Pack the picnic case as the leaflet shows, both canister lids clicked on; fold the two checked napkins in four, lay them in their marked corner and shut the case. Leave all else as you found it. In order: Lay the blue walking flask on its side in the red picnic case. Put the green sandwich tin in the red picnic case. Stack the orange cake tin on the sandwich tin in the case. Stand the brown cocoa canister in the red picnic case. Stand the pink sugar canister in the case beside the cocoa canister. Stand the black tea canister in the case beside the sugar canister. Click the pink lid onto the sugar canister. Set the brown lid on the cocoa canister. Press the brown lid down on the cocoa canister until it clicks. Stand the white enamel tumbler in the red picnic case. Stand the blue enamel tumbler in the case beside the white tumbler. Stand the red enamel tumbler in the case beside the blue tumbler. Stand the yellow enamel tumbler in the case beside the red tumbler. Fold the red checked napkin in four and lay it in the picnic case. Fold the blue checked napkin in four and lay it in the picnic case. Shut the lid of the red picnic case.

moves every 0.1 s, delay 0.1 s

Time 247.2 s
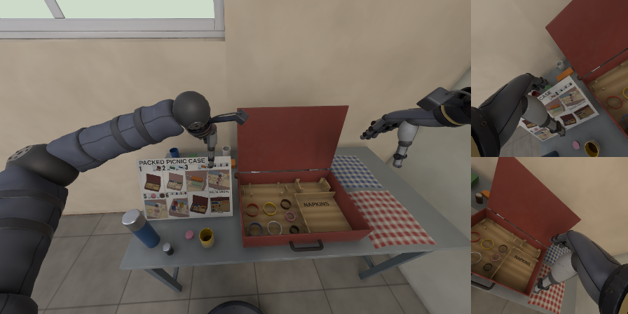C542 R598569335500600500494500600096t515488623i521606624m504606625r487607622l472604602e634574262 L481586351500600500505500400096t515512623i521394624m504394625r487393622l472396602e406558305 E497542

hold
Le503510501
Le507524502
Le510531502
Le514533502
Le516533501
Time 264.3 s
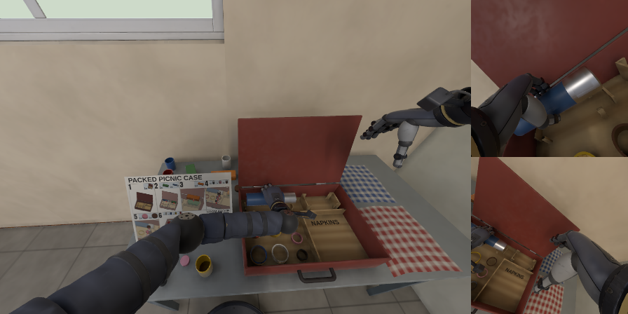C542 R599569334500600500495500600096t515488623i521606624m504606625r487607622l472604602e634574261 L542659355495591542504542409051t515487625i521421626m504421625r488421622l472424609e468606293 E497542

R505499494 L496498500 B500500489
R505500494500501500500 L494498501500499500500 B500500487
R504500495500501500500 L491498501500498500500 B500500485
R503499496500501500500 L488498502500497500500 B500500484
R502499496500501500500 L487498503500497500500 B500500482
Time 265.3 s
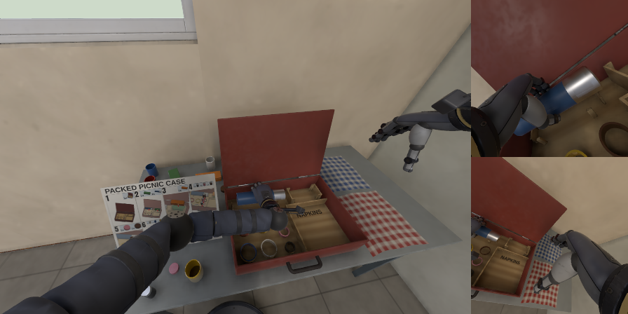C542 R603569331499600500498500600096t515488623i521606624m504606625r487607622l472604602e634576258 L528659358491591542512542410051t515487625i521421626m504421625r488421622l472424609e459607295 E497542

R500500498500501500500 L479498503500496500500 B500500477
L479498502500495500500 B500500477
R500499499 L477498502500495500500e486499503 B500500477
L478498502500496500500e485498503 B500500477
R499499500 L479498502500496500500e486499502 B500500479
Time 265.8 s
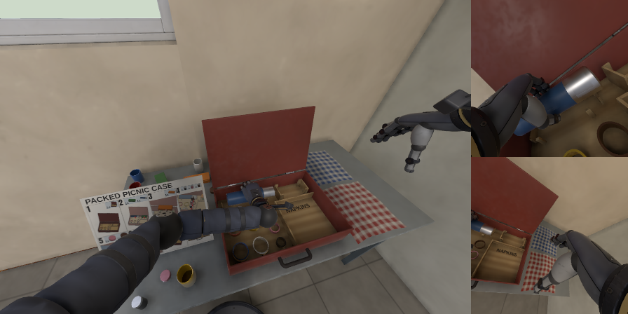C542 R603569331499600500499500600096t515488623i521606624m504606625r487607622l472604602e634577258 L517659360488591541520542412051t515487625i521421626m504421625r488421622l472424609e451608296 E497542

R498500500500499499500 L479499502500495500500e487501501 B500500480
R497499501 L479498501500496500500e487501501 B500500481
R497499501 L480498501500496501500e487500500 B500500483
R497499502 L482498500500496500500i499525494l501502500e489500500 B500500485
R496500502500499500500 L484498500500497500500e489500500 B500500487
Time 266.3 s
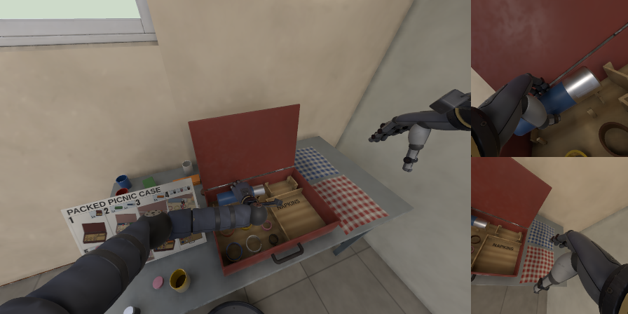C542 R602569332500600500498500600096t515488623i521606624m504606625r487607622l472604602e634576259 L506659360485591540527542413051t515487625i521421626m504421625r488421622l473424609e444608296 E497542

R496500502 L485498500500497500500e490500500 B500500489
R496500503500499500500 L487498500500497500500e492500500 B500500492
R495499503 L489498499500498500500e493500500 B500500495
R495499503500499500500 L491498499e494500500 B500500497
R495499503 L493498499500499500500e496500500
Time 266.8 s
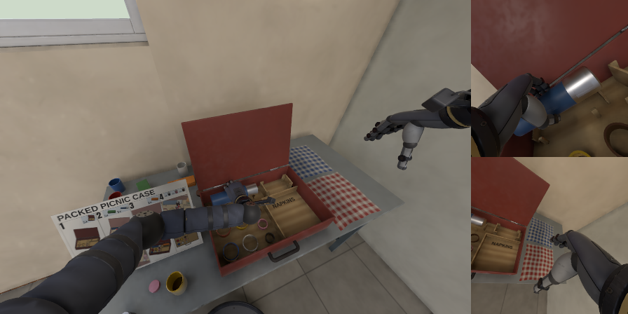C542 R600569333500600499496501600096t515488623i521606624m504606625r487607622l472604602e633575261 L499659360483591539530542415051t515487625i521421625m504421625r488421622l473424609e439608296 E497542

R496500503500499501500 L495498499e498500500
R497500502 L497498499500499500500e499499501
R498500501501499500500e502497497 L498498499
Re502497497
R500499498
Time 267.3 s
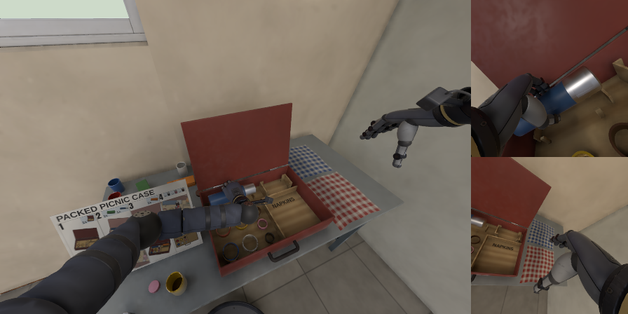C542 R598569335500600500494500600096t515488623i521606624m504606625r487607622l472604602e634574261 L498659360483591539531542415051t515487625i521421625m504421625r487421622l473424609e438608296 E497542

hold
hold
L500505500
L499512501
L499516501
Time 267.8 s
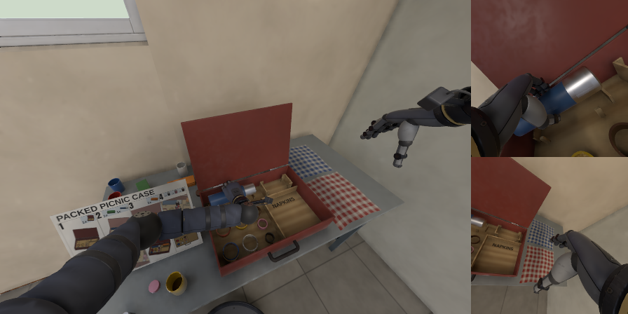C542 R598569335500600500494500600096t515488623i521606624m504606625r487607622l472604602e634574261 L498661361483591539531542415051t515487625i521421625m504421625r487421622l473424609e438608296 E497542

L499514501500499500500
L500508500
hold
hold
Lm501513497l499502500
hold
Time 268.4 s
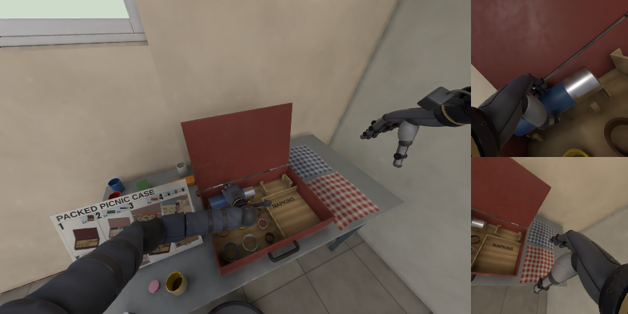C542 R598569335500600500494500600096t515488623i521606624m504606625r487607622l472604602e634574261 L497666361483591538532542415051t515487625i521421625m504421625r487421622l472424609e441611294 E497542

hold
L499499500
L499501500
L500503500
L500504500
L500504500
L499504500
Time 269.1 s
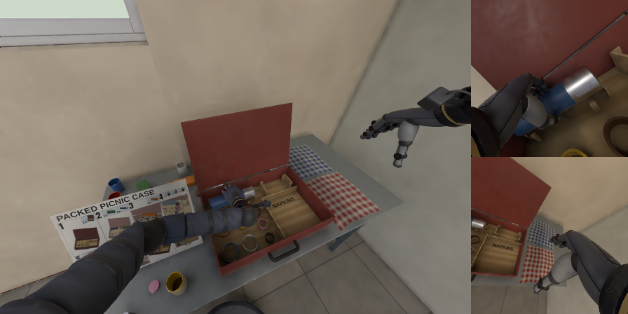C542 R598569335500600500494500600096t515488623i521606624m504606625r487607622l472604602e634574261 L497668362483591538532542415051t515487625i521421625m504421625r487421622l472424609e441611293 E497542

L500503500
L499503500
L500503500l501501500
L499503500
L500503500
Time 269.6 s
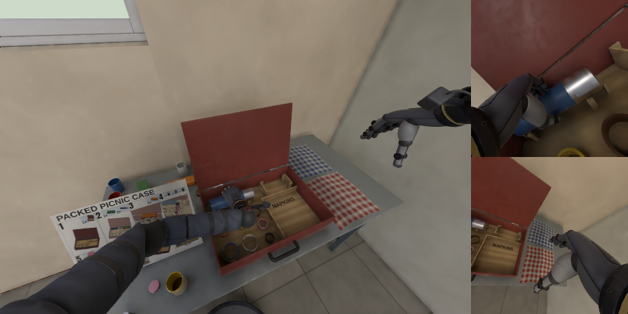C542 R598569335500600500494500600096t515488623i521606624m504606625r487607622l472604602e634574261 L497671362483591538532542415051t515487625i521421625m504421625r487421622l472424609e442612293 E497542

L500503500
L500503500
L500503499
L500504499l500503500e503499501
L500504499
